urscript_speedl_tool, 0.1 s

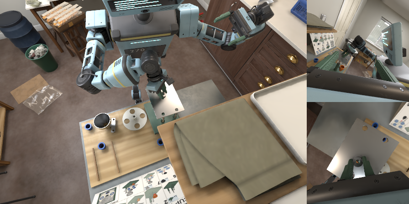R 46 643 381, 30 94 -16, -46 0 -89, 27. L 305 426 567, -89 7 -46, -46 -31 83, 110. Base. Camera 900, 0 89 46, 100 0 0

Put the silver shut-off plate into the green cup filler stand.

speedl(in_tool([-0.002, -0.005, 0.029, 0.00, 0.00, 0.00]), a=5) # right
rq_move(255) # right
speedl(in_tool([0.000, 0.000, 0.000, 0.00, 0.00, 0.00]), a=5) # left
rq_move(0) # left
set_base([0.000, 0.000, 0.00])
